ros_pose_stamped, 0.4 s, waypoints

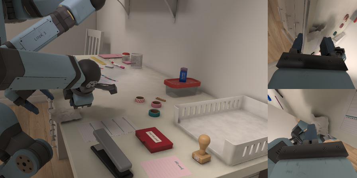R 508 86 61, -52 44 -73, 56 -47 -68, 0. L 413 36 58, 44 50 -75, 50 55 66, 54. Camera 905 -485 341, -31 90 -32, 94 34 6
right_pose: {position: {x: 0.5078, y: 0.0864, z: 0.0613}, orientation: {x: -0.843, y: -0.394, z: 0.152, w: 0.333}}
right_gripper: {position: 0.0000}
left_pose: {position: {x: 0.4125, y: 0.0359, z: 0.0582}, orientation: {x: 0.335, y: 0.873, z: 0.332, w: 0.125}}
left_gripper: {position: 0.0542}

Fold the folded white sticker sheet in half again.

right_pose: {position: {x: 0.5156, y: 0.0826, z: 0.0355}, orientation: {x: -0.844, y: -0.383, z: 0.158, w: 0.341}}
right_gripper: {position: 0.0002}
left_pose: {position: {x: 0.4170, y: 0.0422, z: 0.0346}, orientation: {x: 0.368, y: 0.857, z: 0.331, w: 0.142}}
